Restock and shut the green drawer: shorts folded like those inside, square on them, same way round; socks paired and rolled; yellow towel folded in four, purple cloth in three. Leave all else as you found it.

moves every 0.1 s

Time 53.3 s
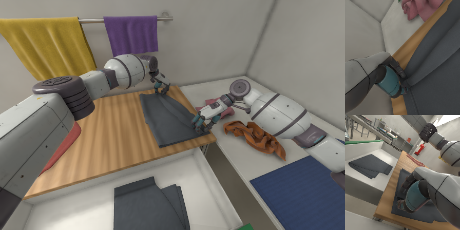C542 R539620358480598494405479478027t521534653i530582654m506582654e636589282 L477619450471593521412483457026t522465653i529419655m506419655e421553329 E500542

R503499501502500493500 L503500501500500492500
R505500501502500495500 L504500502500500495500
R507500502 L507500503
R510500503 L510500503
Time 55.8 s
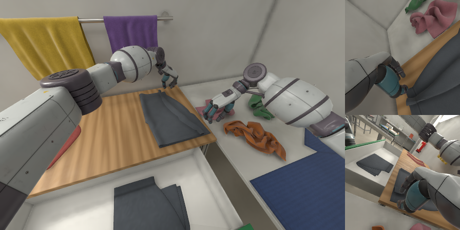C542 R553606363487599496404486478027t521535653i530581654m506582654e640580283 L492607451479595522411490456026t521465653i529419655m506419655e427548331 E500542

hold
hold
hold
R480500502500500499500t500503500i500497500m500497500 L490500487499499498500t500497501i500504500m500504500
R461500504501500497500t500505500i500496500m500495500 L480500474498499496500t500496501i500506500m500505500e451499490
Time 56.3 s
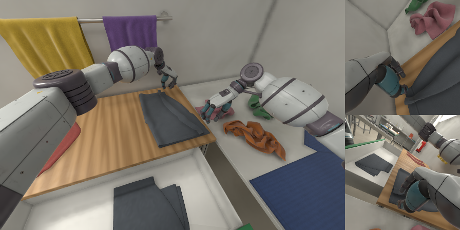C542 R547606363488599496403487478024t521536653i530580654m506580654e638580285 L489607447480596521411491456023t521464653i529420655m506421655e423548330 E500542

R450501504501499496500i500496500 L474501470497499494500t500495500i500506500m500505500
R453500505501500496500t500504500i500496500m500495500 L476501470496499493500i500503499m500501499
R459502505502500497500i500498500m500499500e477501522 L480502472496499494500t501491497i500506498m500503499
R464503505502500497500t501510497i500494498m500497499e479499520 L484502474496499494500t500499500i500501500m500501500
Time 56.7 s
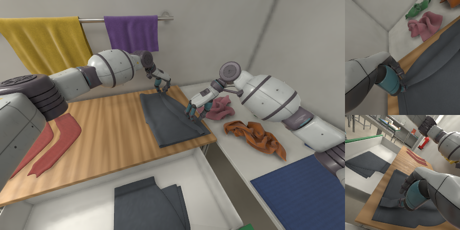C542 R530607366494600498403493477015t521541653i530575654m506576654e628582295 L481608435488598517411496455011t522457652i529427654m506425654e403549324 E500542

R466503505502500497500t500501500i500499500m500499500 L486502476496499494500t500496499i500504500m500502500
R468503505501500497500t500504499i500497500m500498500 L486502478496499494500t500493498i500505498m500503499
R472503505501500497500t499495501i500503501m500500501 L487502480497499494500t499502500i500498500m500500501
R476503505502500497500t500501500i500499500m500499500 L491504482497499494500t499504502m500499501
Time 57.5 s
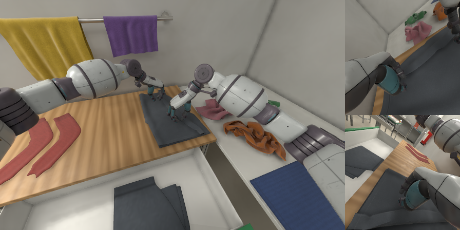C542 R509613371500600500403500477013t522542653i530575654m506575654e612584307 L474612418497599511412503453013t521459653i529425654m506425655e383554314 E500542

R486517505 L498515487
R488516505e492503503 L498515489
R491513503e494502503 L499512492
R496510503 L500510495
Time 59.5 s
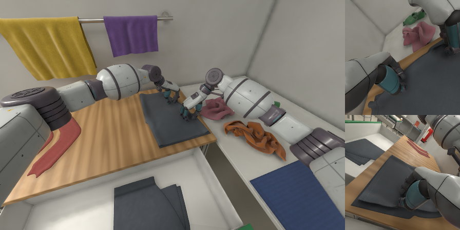C542 R527621381500600500403500477013t522541653i530575654m506575654e616584304 L499620423498599510412503453013t521459653i529425654m506425655e402558322 E500542

R517500506 L517500506
R517500506 L517500506
R516500506 L516499506
R515500506 L516500506
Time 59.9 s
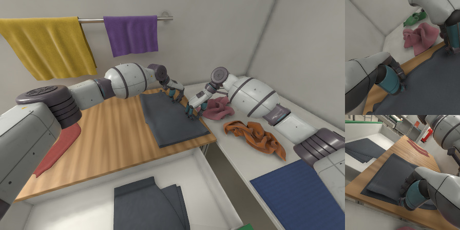C542 R534621384500600500403500477013t522541653i530575654m506575654e618584303 L506620426498599510412503453013t521459653i529425654m506425655e409558325 E500542

R514500506 L515500506
R514500506e505495499 L514500505
R514500505e505494499 L512500504
R513500504 L511499503
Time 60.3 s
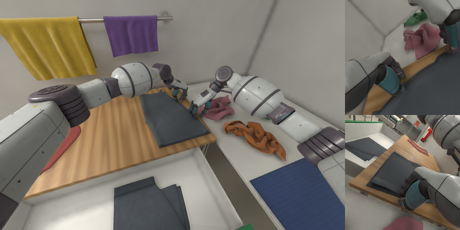C542 R540621386500600500403500477013t522541653i530575654m506575654e620582302 L512620428498599510412503453013t521459653i529425654m506425655e415558327 E500542

R511497503 L510496502
R510492502 L509493502
R510485502 L509488501
R510480502 L510484499
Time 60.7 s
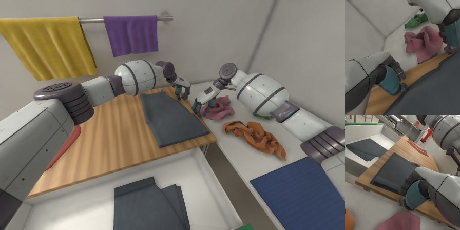C542 R545617387500600500403500477013t522541653i530575654m506575654e621580302 L516617428498599511412503453013t521459653i529425654m506425655e419557328 E500542

R510476501 L509481497
R509476500 L507481497
R505485500 L503488499
L501496500
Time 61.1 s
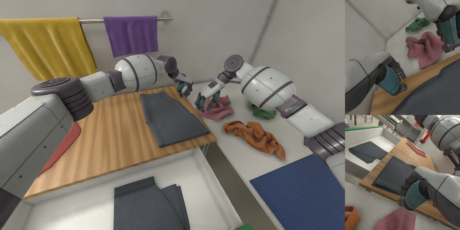C542 R548609387500600500403500477013t522541653i530575654m506575654e623577303 L518610428498599511412503453013t521459653i529425654m506425655e419553329 E500542

hold
hold
hold
hold
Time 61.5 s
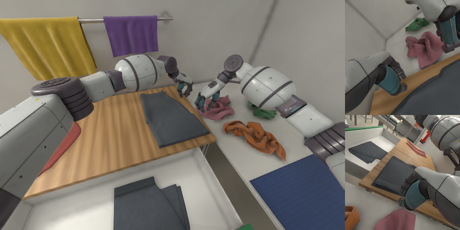C542 R548609387500600500403500477013t522541653i530575654m506575654e623577302 L519611428498599511412503453013t521459653i529425654m506425655e419553329 E500542

B497498502
L500500500 B490494509
B479487519
B467480528
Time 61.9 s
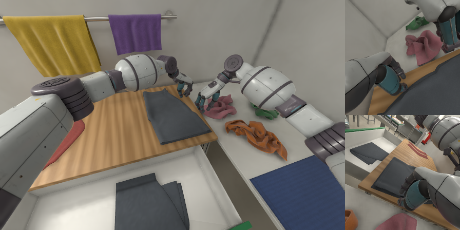C542 R548610387500600500403500477013t522541653i530575654m506575654e623576302 L519611427498599510412503453013t521459653i529425654m506425655e420553330 E500542

B458474536
B452470542
B448467546
B446466547
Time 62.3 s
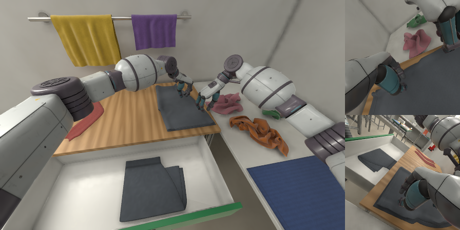C542 R548609387500600500403500477013t522541653i530575654m506575654e623577303 L519611428498599511412503453013t521459653i529425654m506425655e420553333 E500542

B447466547
B451469544
B456473539
B464478531
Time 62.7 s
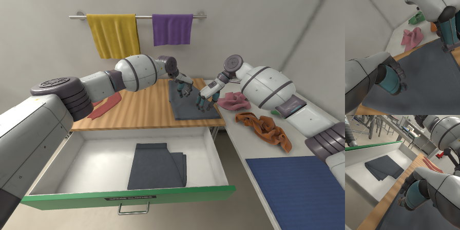C542 R548609388500600500403500477013t522541653i530575654m506575654e623577304 L519610428498599511412503453013t521459653i529425654m506425655e420553333 E500542

B474484523
B485490514
hold
hold
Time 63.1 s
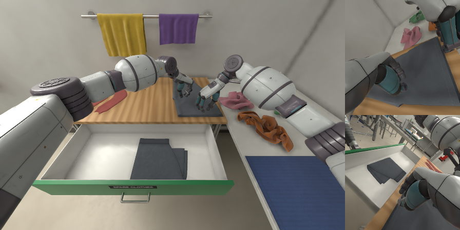C542 R548609388500600500403500477013t522541653i530575654m506575654e622577303 L519610428498599511412503453013t521459653i529425654m506425655e419553329 E500542

hold
hold
hold
hold
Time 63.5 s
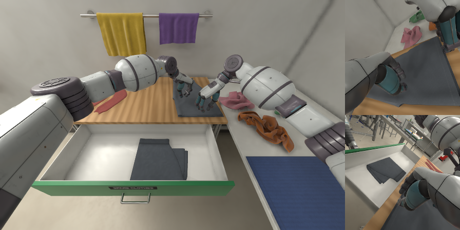C542 R548609388500600500403500477013t522541653i530575654m506575654e622577303 L519610428498599511412503453013t521459653i529425654m506425655e419553329 E500542

hold
hold
hold
hold
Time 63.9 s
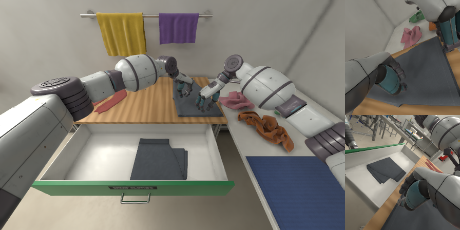C542 R548609387500600500403500477013t522541653i530575654m506575654e623577302 L519611427498599511412503453013t521459653i529425654m506425655e419553329 E500542

hold
hold
L503499500501501499500
L506498499501503498500
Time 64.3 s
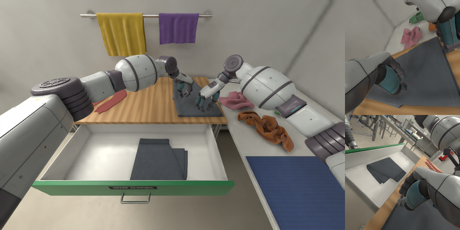C542 R548609387500600500403500477013t522541653i530575654m506575654e623577302 L519610427499599512411504454013t521459653i529425654m506425655e419553329 E500542

L509497498502504496500e499500500
L512495498503505495500e499499500
L514493498504506494500e500501500
L517491498505507492500e500503500
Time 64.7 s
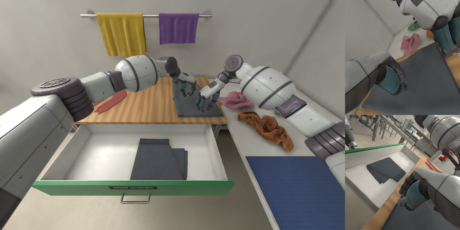C542 R548609388500600500403500477013t522541653i530575654m506575654e623577303 L525608427507598516409513462013t521459653i529425654m506425655e419554329 E500542

L519489498506508491500e499503500
L521487499507508490500e499504499
L522485500508507489500e499503499
L522482501509507488500e500505499
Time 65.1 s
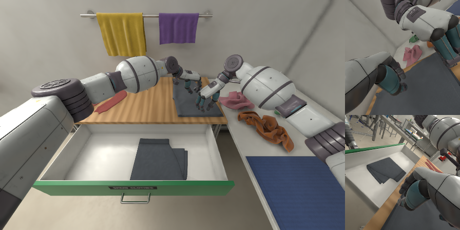C542 R548609387500600500403500477013t522541653i530575654m506575654e623577302 L534602427522595524408528473013t521459653i529425654m506425655e419554329 E500542

L521480502511506487500e499506499
L521478504512505486500e498506498
L519476506513503486500e498505499
L516476508514500487500e498507499
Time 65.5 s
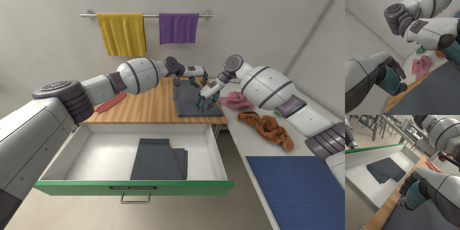C542 R548609387500600500403500477013t522541653i530575654m506575654e623577302 L544592429541584537414548486013t521459653i529425654m506425655e419556328 E500542

L513474511514498488500e498507498
L509474513514496488500e499507498
L505476516514493489500e499509498
L499478518514490491500e497507498
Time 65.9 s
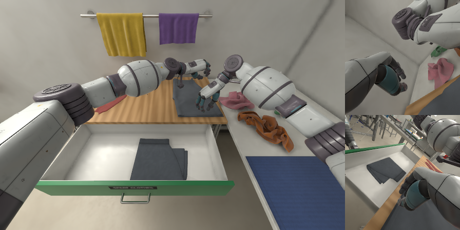C542 R548609387500600500403500477013t522541653i530575654m506575654e623576303 L548579436551564557425565493013t521459653i529425654m506425655e418558328 E500542

L495483519512489493500e498508498
L490486521511487495500e498507498
L486493521509485498500e499509498
L481498523507482501500e499509498
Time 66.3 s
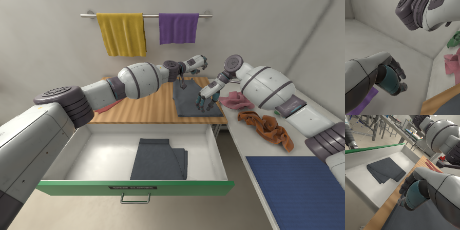C542 R548609387500600500403500477013t522541653i530575654m506575654e623577303 L543574446540553575430570488013t521459653i529425654m506425655e418560327 E500542

L479503520505483503500e499509498
L478511516501483506500e499507498
L476517514498483507500e500507499
L477521510493484507500e501506499
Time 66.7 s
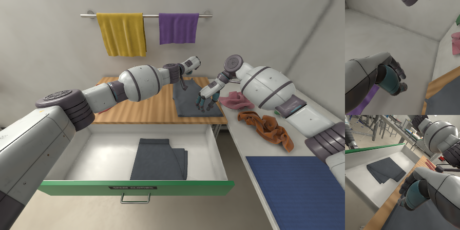C542 R548609387500600500403500477013t522541653i530575654m506575654e623577303 L532579453517556581430565471013t521459653i529425654m506425655e417563327 E500542

L478525506488484505500e503504500
L480526504483484501500e505501501
L481526503480483497500e507500501
L480524501478482495500
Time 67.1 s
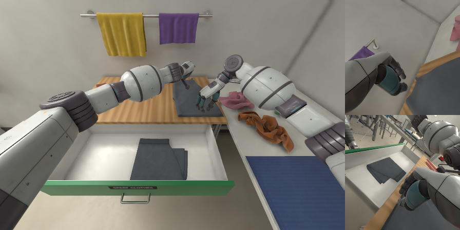C542 R548609387500600500403500477013t522541653i530575654m506575654e623577303 L522591454500575566440553440013t521459653i529425654m506425655e419564327 E500542

L480522499477482493500
L480520497477482493500
L482519493478483494500
L486516490480485495500
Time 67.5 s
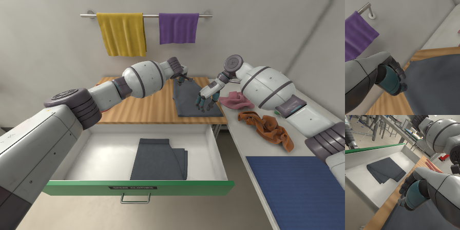C542 R548609387500600500403500477013t522541653i530575654m506575654e623577302 L514601451496593538464534413013t521459653i529425654m506425655e423562328 E500542

L489514488481487495500
L491512487482489496500e507494503
L493510486484491497500e506493503
L496507487486492497500e506495502
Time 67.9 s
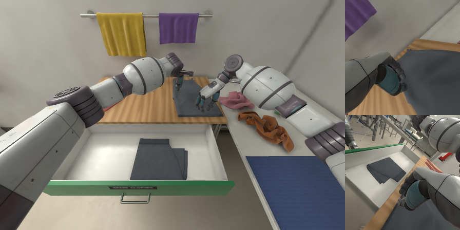C542 R548609387500600500403500477013t522541653i530575654m506575654e623577302 L510606444498599513479512403013t521459653i529425654m506425655e425561329 E500542

L497505489489494498500
L498504491491496499500
L499503493493497499500
L500502495496498499500
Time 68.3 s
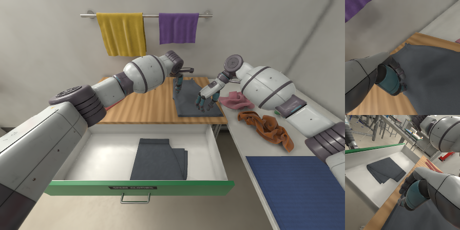C542 R548609387500600500403500477013t522541653i530575654m506575654e623577302 L510608440500600501485501401013t521459653i529425654m506425655e427561329 E500542

L499501498498499500500
hold
hold
hold
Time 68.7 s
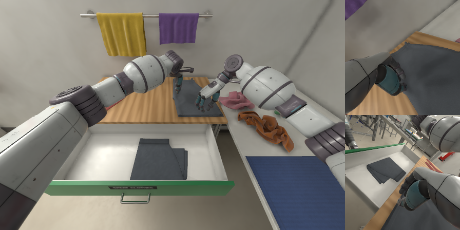C542 R548609387500600500403500477013t522541653i530575654m506575654e623577302 L510608440500600500486500401013t521459653i529425654m506425655e427561329 E500542

R505500509500508500500t500497500i500503500m500503500 Lt500502500i500498500m500498500
R510500519500515500500t500493500i500506500m500506500 Lt500506500i500494500m500494500
R512500522500518500500t500490500i500509500m500509500 Lt500509500i500491500m500491500
R511500522500519500500t500489500i500511500m500511500 L501501500t500511500i500489501m500489500
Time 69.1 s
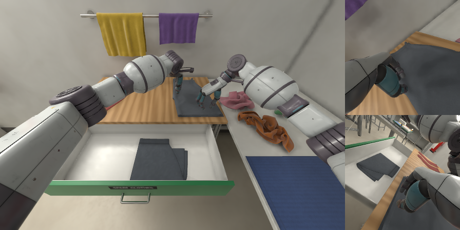C542 R551609395500600499400500497028t521534653i530582654m506582654e623576302 L510608440500600500486500401027t521465653i529418654m506418655e427560329 E500542

R510500522501519500500t500489500i500511500m500511500 Lt500511500i500489501m500489500
R509499522501519500500t500489500i500511500m500511500 L500501500t500512500i500489500m500489500
R509500521501518500500t500491500i500508500m500508500 L500501500t500509500i500492500m500492500
R508500521501518500500e504496498 L500502500m500495500
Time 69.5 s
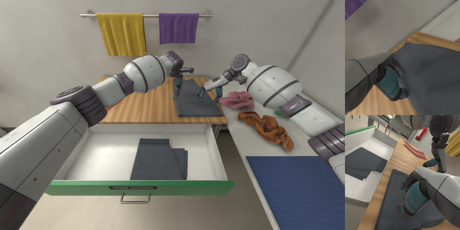C542 R555609404500600499403500524053t521522653i530595654m506595654e624576302 L510608440500600500486500401052t521478653i530406655m506406655e427561329 E500542

R507500520501519500500 Li500498500
R507499520501519500500 L500502500
R506500519501519500500 L500502500
R506500519501519500500 L500502500
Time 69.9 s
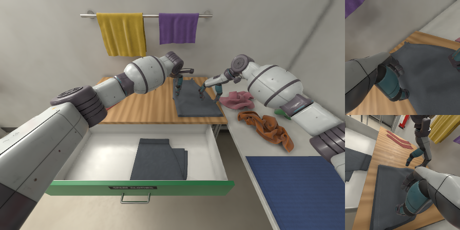C542 R558609411500600499412501547055t521520653i530596654m506596654e624575302 L510609440500600500486500401054t521479653i530405655m506404655e427561329 E500542

R505500519501518500500 L500502500
R504500519501518500500 L500503500
R503500519501519500500 L500503500
R503500518501519500500e499496502 L500503500
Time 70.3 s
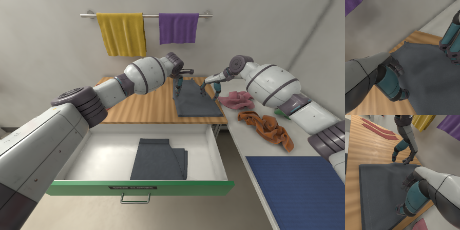C542 R559609420500600499430500572055t521520653i530596654m506596654e623574303 L510610440500600500486500401054t521479653i530405655m506404655e427562329 E500542

R502500518501518500500e498495503 L500503500
R502500518501518500500 L500503500
R501500517501519499500 L500503500
R500501517501519499500 L500503500
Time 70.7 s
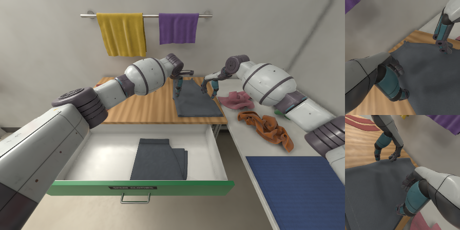C542 R560609428500600499452501588055t521520653i530596654m506596654e621573305 L510612440500600500486500401054t521479653i530405655m506404655e427562329 E500542

R499503517501516500500 L500503500
R499506517501514500500 L500504500
R498509516501514499500 L500506500
R497513515501514499500 L500507500
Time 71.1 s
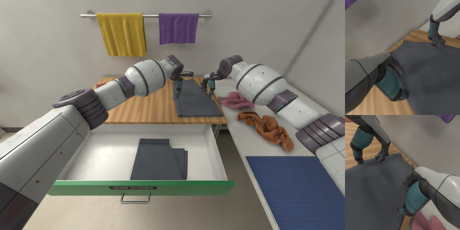C542 R560611434500600499470500595055t521520653i530596654m506596654e617573308 L510613440500600500486500401054t521479653i530405655m506404655e428563329 E500542

R496515515501513499500 L500507501
R496515514500512500500 L500507501
R498510509500508500500 L500505500
R499504503
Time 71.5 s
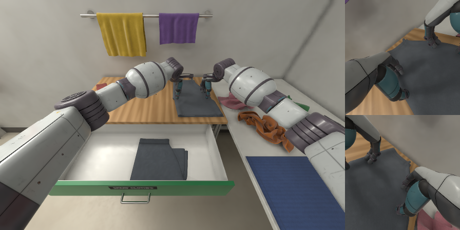C542 R559617440500600499486501599055t521520653i530596654m506596654e611575311 L510616440500600500486500401054t521479653i530405655m506404655e428565328 E500542

R500500500501501499500
hold
hold
hold
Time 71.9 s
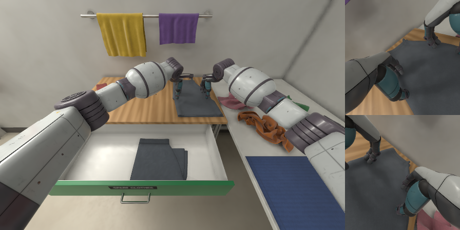C542 R558617440500600500487500599055t521520653i530596654m506596654e611575311 L510616440500600500486500401054t521479653i530405655m506404655e428565329 E500542

hold
hold
R501501500 L500501500
hold
R500500501
